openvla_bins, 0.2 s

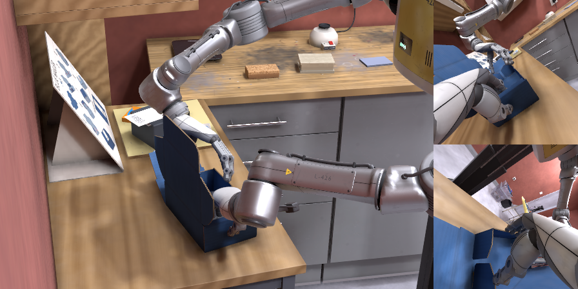R -33 73 1627, -2 100 4, 98 3 -20, 102, tips 9 -6 133, 25 111 135, 6 112 136, -11 113 132. L 26 182 1490, -12 71 70, 39 68 -62, 9, tips 17 -39 133, 25 -64 134, 7 -64 135, -10 -64 131. Base. Camera 911, -1 -88 -47

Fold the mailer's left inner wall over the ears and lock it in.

128 128 128 128 128 128 213 128 128 128 128 128 128 128 128 128 128 128 128 128 128 128 131 127 130 0 128 128 128 128 128 128 128 128 128 128 129 128 128 128 128
